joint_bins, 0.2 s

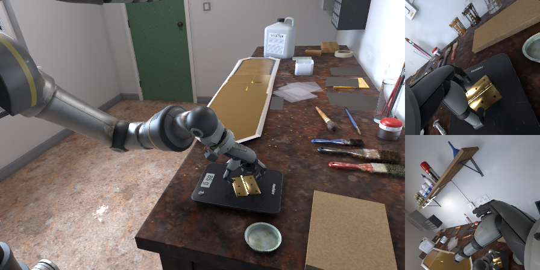R joints 89 23 -47 121 -125 60 -57, 467 118 511, -8 98 -16, 100 8 0, 81, tips 13 -10 103, 18 89 104, 3 90 105, -11 90 102, -24 88 86. L joints 23 38 -8 105 19 -84 37, 567 358 36, 0 0 -100, -91 -41 0, 39, tips 13 -4 96, 13 -74 96, 6 -37 58, -8 -33 52, -18 -33 46. Torso joints 279. Camera 661 -194 481, -30 83 -48, 95 30 -8

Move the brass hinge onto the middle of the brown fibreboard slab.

128 128 128 128 128 128 128 255 128 128 128 128 128 128 128 128 128 128 128 128 128 128 128 130 129 129 130 129 125 128 124 128 128 128 128 128 128 128 128 129 128 128 128 128 128 128 128
